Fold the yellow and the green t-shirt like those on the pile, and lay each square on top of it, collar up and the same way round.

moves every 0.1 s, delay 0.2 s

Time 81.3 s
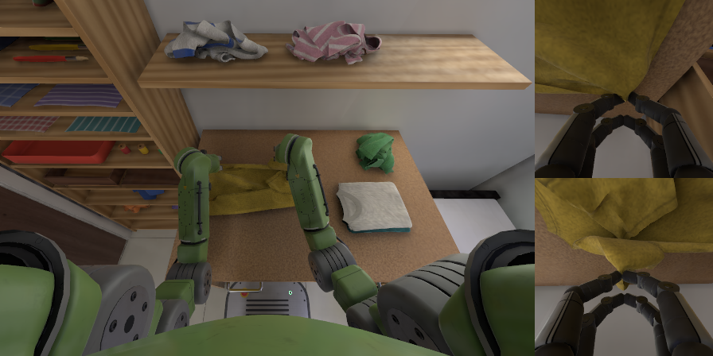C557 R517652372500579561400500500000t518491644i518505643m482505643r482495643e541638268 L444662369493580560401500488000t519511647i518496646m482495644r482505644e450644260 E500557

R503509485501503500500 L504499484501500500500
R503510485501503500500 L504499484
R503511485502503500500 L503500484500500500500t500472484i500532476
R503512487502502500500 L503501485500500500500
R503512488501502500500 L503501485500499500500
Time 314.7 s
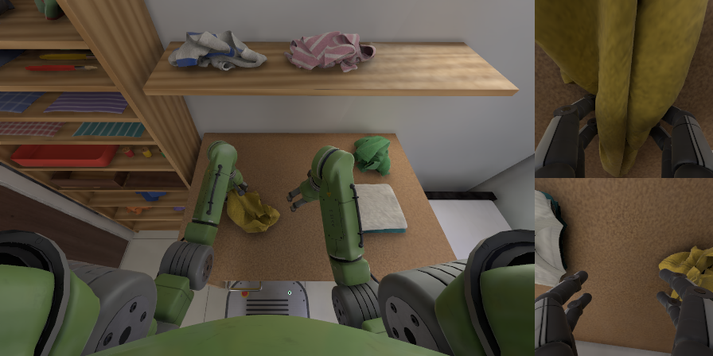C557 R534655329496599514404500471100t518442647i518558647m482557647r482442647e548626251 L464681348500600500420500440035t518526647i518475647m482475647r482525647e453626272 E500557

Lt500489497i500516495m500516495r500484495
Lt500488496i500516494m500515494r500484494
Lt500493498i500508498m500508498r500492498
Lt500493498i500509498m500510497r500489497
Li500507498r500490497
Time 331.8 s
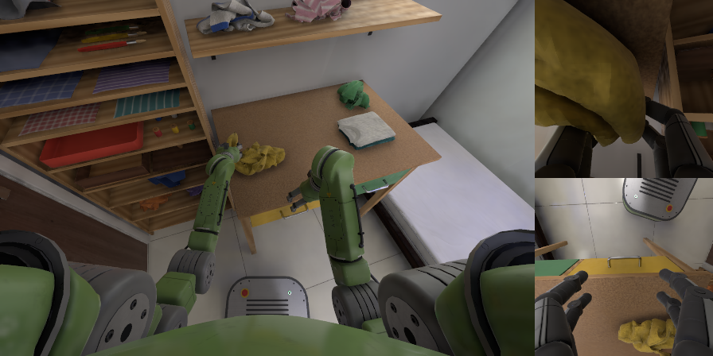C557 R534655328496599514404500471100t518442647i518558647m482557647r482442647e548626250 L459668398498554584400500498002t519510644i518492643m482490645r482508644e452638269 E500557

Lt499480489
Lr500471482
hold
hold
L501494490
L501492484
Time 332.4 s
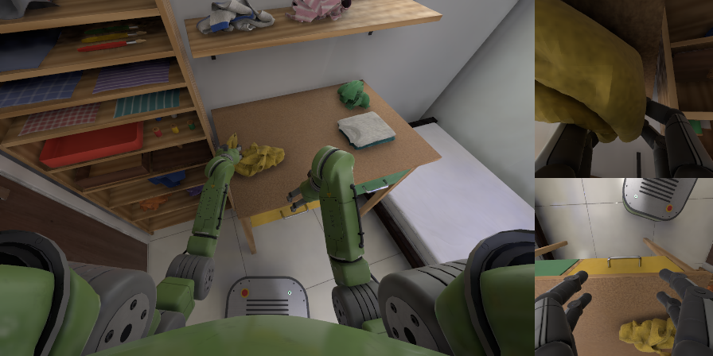C557 R534655328496599514404500471100t518442647i518558647m482557647r482442647e548626250 L459668396498555584400500498002t519510644i518492643m482490645r482508644e452638267 E500557

L501493486
Lm500532480
hold
Lt500479489
hold
L501495494i500529483r500470481
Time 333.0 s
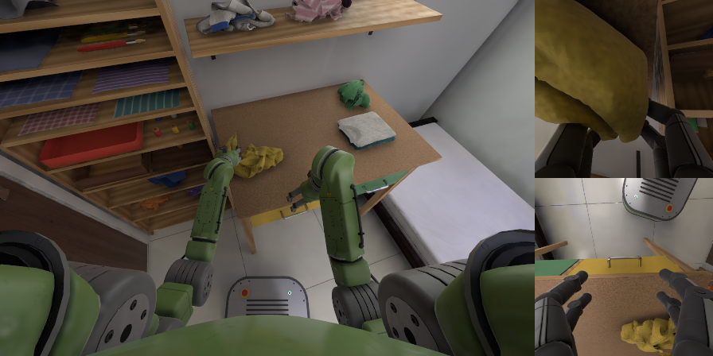C557 R534656328496599514404500471100t518442647i518558647m482557647r482442647e548626249 L459667393498555583400500498002t519510644i518492643m482490646r482508644e451638263 E500557

L501493488
L502491483
L502491485m500532479
hold
L501494492m500533478
hold
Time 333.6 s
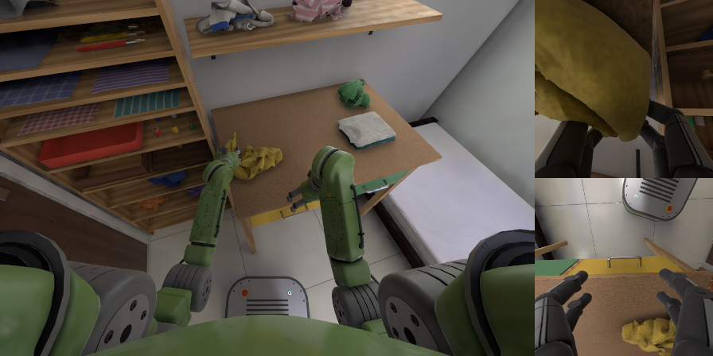C557 R534656328496599514404500471100t518442647i518558647m482557647r482442647e548626249 L459666389498556583400500498002t519510644i518492644m482490646r482508645e451638260 E500557

Lr500469480
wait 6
L498497485505504500500
L495499479507507500500
L496497481506505500500
L499494487i500530482
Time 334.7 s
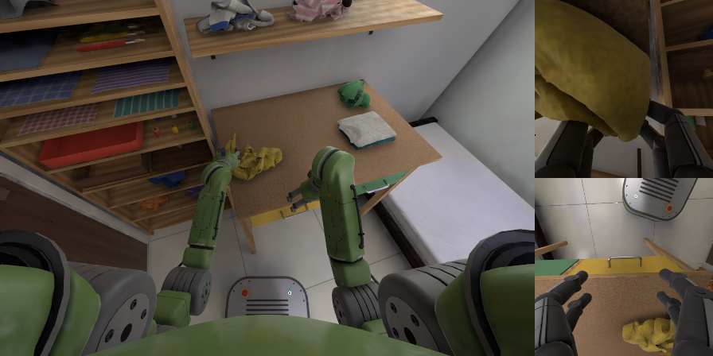C557 R534656327496599514404500471100t518442647i518558647m482557647r482442647e548626248 L458667386502553585400500503002t519510644i518492644m482490646r482509646e450639255 E500557

L501494489t500479489
hold
hold
Lr500467478
Lm500532478
hold
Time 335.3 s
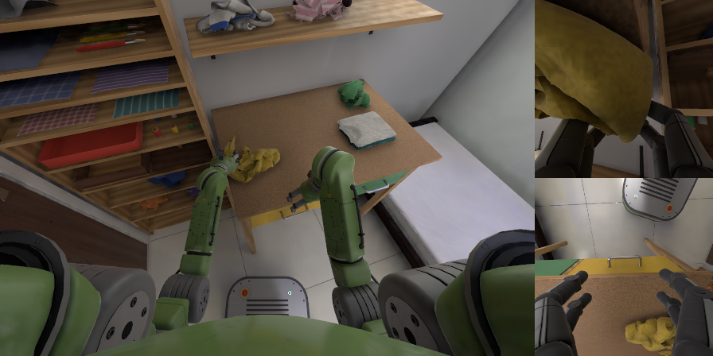C557 R534656327496599514404500471100t518442647i518558647m482557647r482442647e548626248 L458667386504552585400500504002t519510644i518492644m482491646r482509646e450639254 E500557

L500494489503501499500t499478489
L497494484503504499500
L495493479503506500500i500531482m500533478
L496492481t500478488
L499493486502502499500i500532481m500533477r500466477
L501493488m500533477
Li500532480
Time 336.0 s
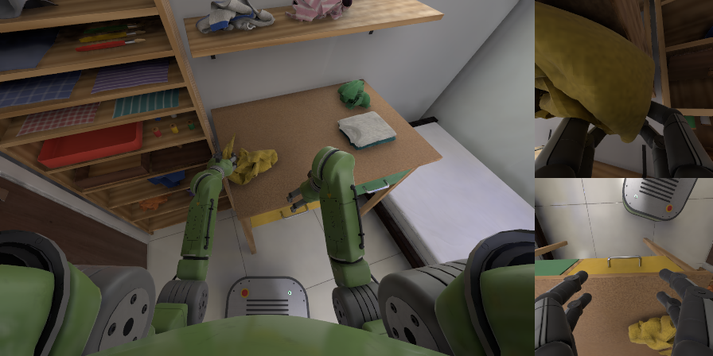C557 R534656327496599514404500471100t518442647i518558647m482557647r482442647e548626248 L456667383508552585400500510002t518510645i518492645m482491647r482510647e450640251 E500557

hold
Lt500477488
hold
Lr500465476
L498493484503503500500t500477487m500533477
L495493478503506500500i500533480
L495493478503505500500
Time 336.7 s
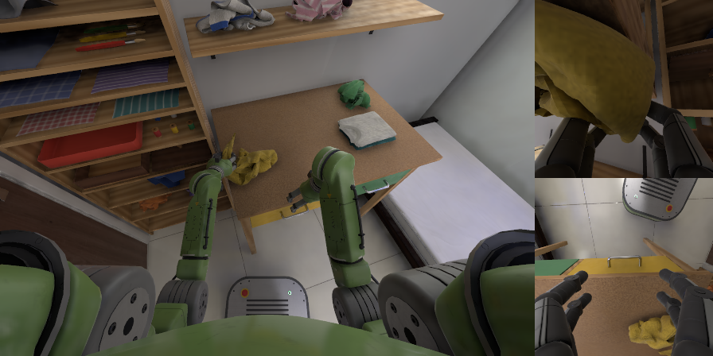C557 R534656327496599514404500471100t518442647i518558647m482557647r482442647e548626248 L456667382510552585401500512002t519509645i518491645m482492647r482510647e450640250 E500557

L498494482m500533477r500464475
hold
Lt500476487
hold
Lr500463475
Li500533479
hold
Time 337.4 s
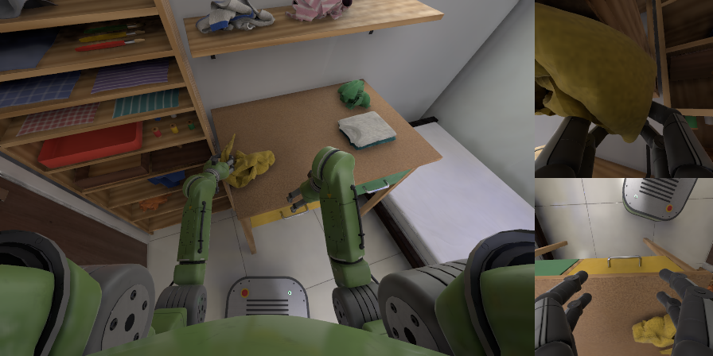C557 R534656327496599514404500471100t518442647i518558647m482557647r482442647e548626248 L455667379514551585401500516002t519510646i518492645m482492647r482510648e450640248 E500557

hold
L499495485503501499500
L498496484504502499500m500534476
L498497483504502499500
L498497482505502499500
L497498482505502499500
L497498482504502499500
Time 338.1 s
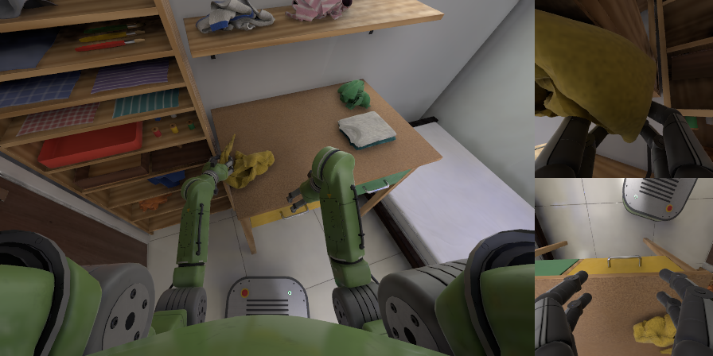C557 R534656327496599514404500471100t518442647i518558647m482557647r482442647e548626248 L454668378517548586402500519002t519510646i518492645m482493647r482511648e450640246 E500557

hold
hold
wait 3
L499496484503501500500
L499497483503502500500
L498498482502502499500
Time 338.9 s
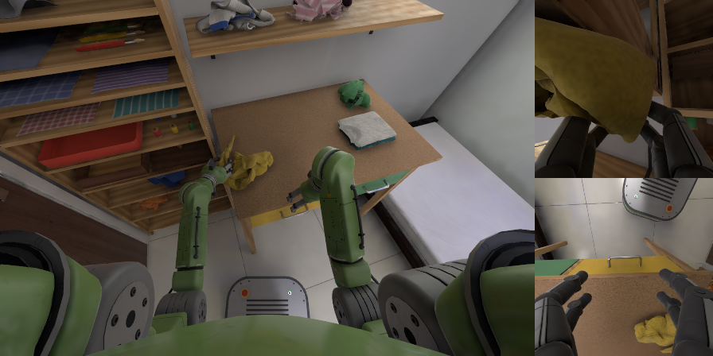C557 R534656327496599514404500471100t518442647i518558647m482557647r482442647e548626248 L454669377518547586402500521002t519510646i518492645m482493647r482511648e450641244 E500557

L498498482502502499500
L498498482502502499500
L497498483502502500500
hold
hold
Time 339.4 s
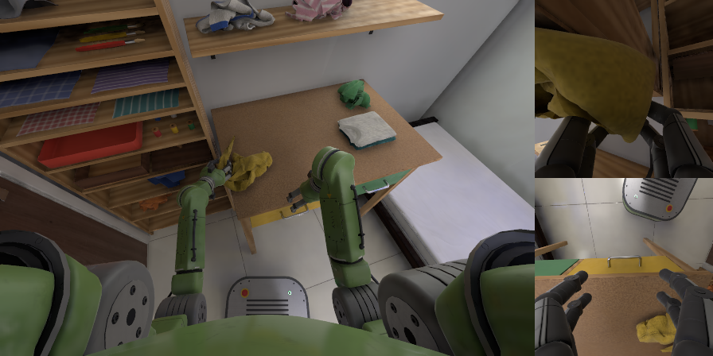C557 R534656327496599514404500471100t518442647i518558647m482557647r482442647e548626248 L453670375521547586403500523002t519510646i518492645m482493647r482511648e450641243 E500557

L500496486
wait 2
L498499483503501499500
L497501481504501498500
L496500480
L496497480
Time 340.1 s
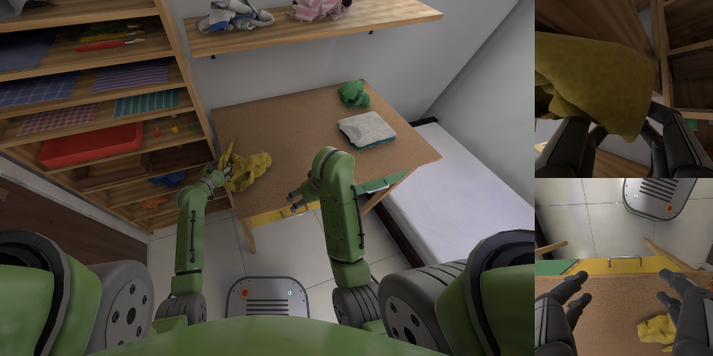C557 R534656327496599514404500471100t518442647i518558647m482557647r482442647e548626248 L452671374521546586403500524002t519510646i518492645m482493647r482511648e450642241 E500557

L497497479502500500500
L497497480
L496497480
L496497480
L496497480
